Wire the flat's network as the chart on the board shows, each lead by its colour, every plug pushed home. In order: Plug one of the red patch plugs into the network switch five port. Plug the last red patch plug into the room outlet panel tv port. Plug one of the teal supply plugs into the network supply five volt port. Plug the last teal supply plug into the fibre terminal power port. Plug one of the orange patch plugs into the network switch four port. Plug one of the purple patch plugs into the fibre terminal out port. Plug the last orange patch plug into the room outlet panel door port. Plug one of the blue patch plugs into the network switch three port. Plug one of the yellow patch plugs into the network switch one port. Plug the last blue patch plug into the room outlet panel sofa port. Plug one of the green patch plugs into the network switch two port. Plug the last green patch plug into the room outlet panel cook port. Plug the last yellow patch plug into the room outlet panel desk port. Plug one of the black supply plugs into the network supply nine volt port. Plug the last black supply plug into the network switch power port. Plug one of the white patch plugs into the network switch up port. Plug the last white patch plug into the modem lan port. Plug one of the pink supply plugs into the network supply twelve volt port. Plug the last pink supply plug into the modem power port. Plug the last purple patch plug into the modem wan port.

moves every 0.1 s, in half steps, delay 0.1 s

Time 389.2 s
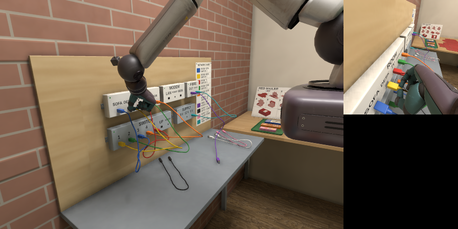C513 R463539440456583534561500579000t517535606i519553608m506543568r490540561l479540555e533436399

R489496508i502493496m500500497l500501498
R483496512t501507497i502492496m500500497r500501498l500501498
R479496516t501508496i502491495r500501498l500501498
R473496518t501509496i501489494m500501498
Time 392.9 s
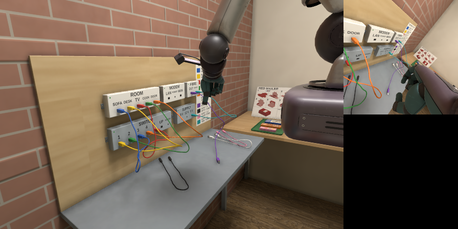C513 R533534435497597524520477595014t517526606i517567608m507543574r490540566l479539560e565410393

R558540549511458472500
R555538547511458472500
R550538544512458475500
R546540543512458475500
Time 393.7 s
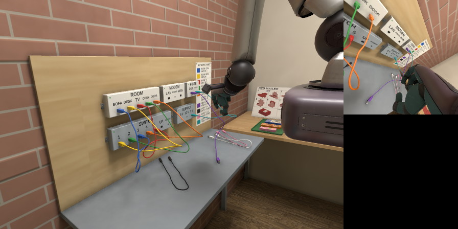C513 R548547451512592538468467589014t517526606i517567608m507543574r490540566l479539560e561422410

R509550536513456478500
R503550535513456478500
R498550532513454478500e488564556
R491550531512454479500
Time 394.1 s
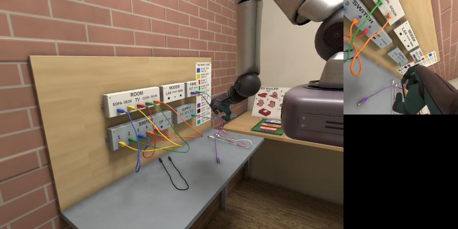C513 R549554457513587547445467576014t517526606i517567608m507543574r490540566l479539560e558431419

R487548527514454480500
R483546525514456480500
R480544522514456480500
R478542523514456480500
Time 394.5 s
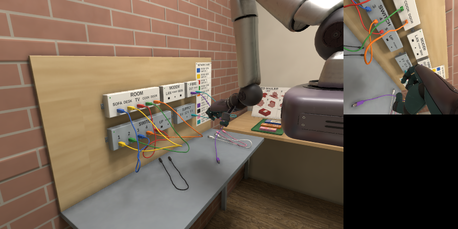C513 R547562462510582556424469558014t517526606i517567608m507543574r490540566l479539560e556440426

R477542520512454479500
R477542520512454479500
R477540520512454479500
R479540521513454482500
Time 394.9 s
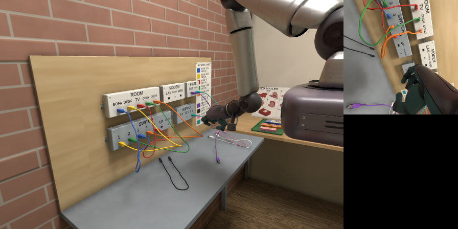C513 R543568466504577563410476536014t517526606i517567608m507543574r490540566l479539560e552448428

R479538521513454482500
R480538519513454482500
R478540518513454482500
R476540522513454482500
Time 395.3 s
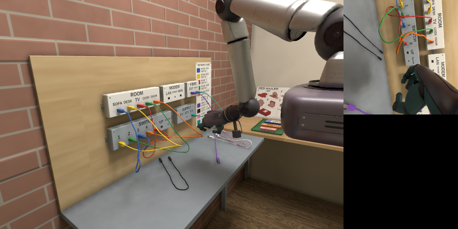C513 R539574469496572569402484511014t517526606i517567608m507543574r490540566l479539560e549455430

R468546524513454482500
R459550529511454481500
R440560535511458483500
R419566538510464485500
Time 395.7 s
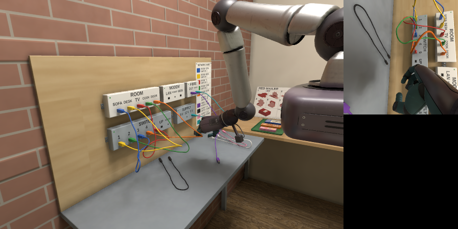C513 R533582474485569571401494485014t517526606i517567608m507543574r490540566l479539560e546463431

R397564538507476490500
R382558536504486495500
R377544529
R380534521
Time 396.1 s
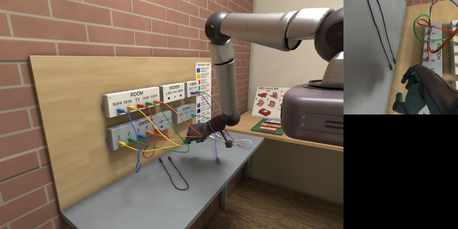C513 R517592480479567571404500472014t517526606i517567608m507543574r490540566l479539560e540472429

R392524516
R404518513
R420512510
R437508507
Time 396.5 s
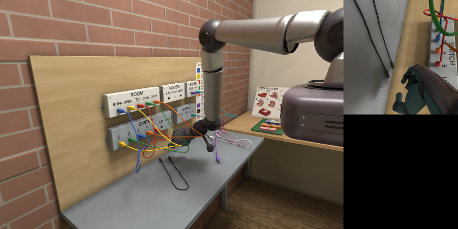C513 R502596483479567571404500472014t517526606i517567608m507543574r490540566l479539560e536476427

R458504504
hold
hold
hold
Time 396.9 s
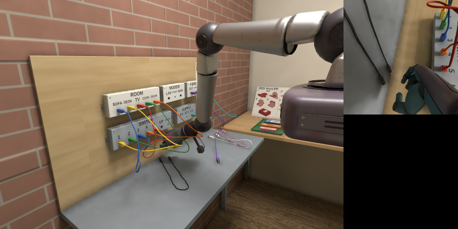C513 R493597484479567571404500472014t517526606i517567608m507543574r490540566l479539560e533478425

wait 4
R501500498
hold
hold
R503514495
R504530493
R507548490
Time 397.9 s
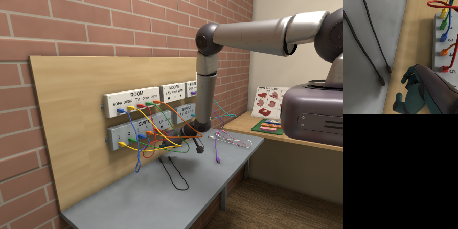C513 R493598483479567571404500472014t517526606i517567608m507543574r490540566l479539560e533480425

R507556490
R508556493
R505550494
R504542495
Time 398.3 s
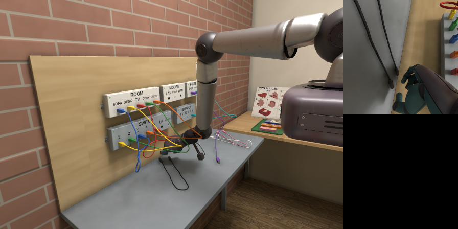C513 R494606482479567571404500472014t517526606i517567608m507543574r490540566l479539560e533488426

R502532496
R503520499
hold
hold
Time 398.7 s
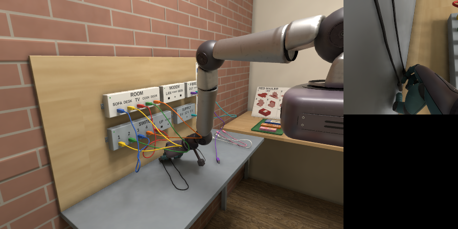C513 R494612482479567571404500472014t517526606i517567608m507543574r490540566l479539560e534492426

hold
R501498498
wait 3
Rt501505500i501495500
hold
Rt500504500i500495500
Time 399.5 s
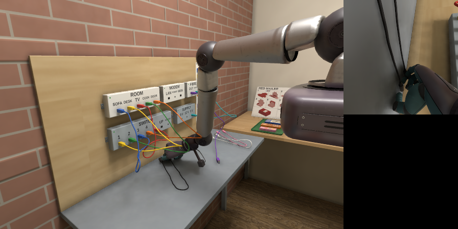C513 R494612482479567571404500472010t518529606i518565608m507543574r490540566l479539560e534492426

Rt500502500i501495500
Ri501495500
Rt500502500i501494500
Rt500503500i500495500
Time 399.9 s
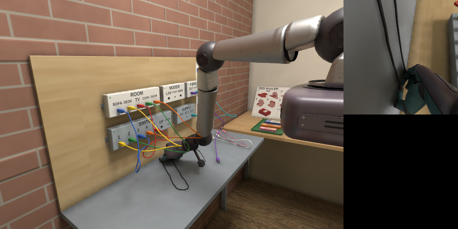C513 R494612482479567571404500472004t518532606i519559608m507543574r490540566l479539560e534492426

Rt500500499i500499499
Rt501506497i501494496m500500498r500500499l500500499
Rt501512493i502488492m500500497r500500497l501500497
Rt501510495i502491494m500500497
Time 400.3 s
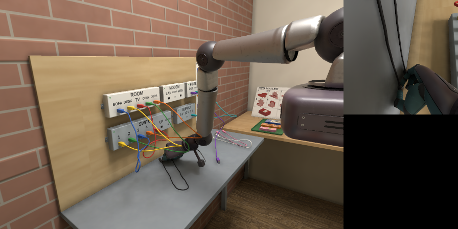C513 R494612482479567571404500472002t518533606i519557608m507543574r490540566l479539559e534492426

Rt500507496i499492495m500500497r500500497l501501497
R504506495499500497500t501508496i497491494m500500497r500500497
Rt501507496i500491495m500500497r500500497l500500498
Rt501506497i501492496m500500497r500500497l500500498
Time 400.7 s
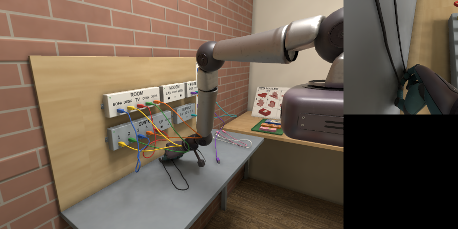C513 R494612482479567571404500472001t518534606i518557608m507544569r490540561l479540555e534492426

Ri502492496m500500497l500500498
Rm500500497r500501497l500501498
R502500501m500500497l500501498
hold
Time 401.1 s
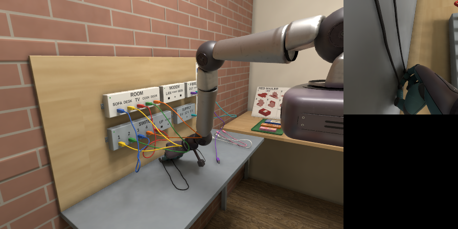C513 R494612482479567571404500472001t518534606i519557608m507544565r490540558l479541553e533492426

R507490499t501508495i501490494m500501498r500501499l500501499
R514474498t501510494i501488493l500501499
R535458497500494500500t501509495i501489494m500501499r499501499
R566450492500484500500t500506497i501493496m500501499r499501499
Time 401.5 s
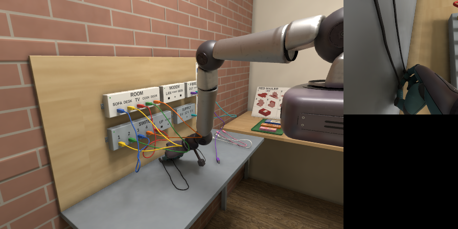C513 R495610482479567571404500472002t518534606i518557608m507545563r490541557l478542551e534489426

R593448492500470500500
R612450495500460500500t501507496i502492495r500502499
R615446503499454502500t501508495i502490494
R609434514499450502500t501510494i503489493r500501500
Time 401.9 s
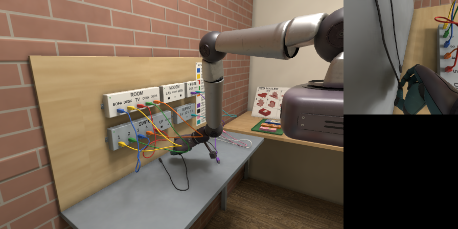C513 R506603481471567568408501460002t518534606i518557608m507545562r490542556l478542551e538483429

R599424524499450502500t501512493i503487492
R586412538498450499500t501513493i501486491
R575406546498450499500t502514492i500485490
R566402552498454499500
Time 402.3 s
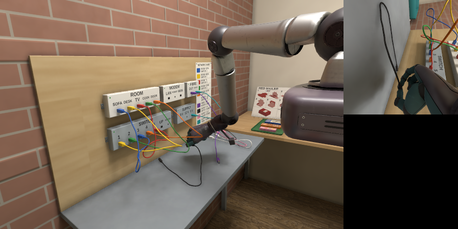C513 R522590485452567557424500436002t518534606i518557608m507545562r490543556l478542551e547477435

R551408554500462500500t501515491
R534418557500474500500
R512432557t501513492i503486491
R492448556t500509495i502490494r500500499
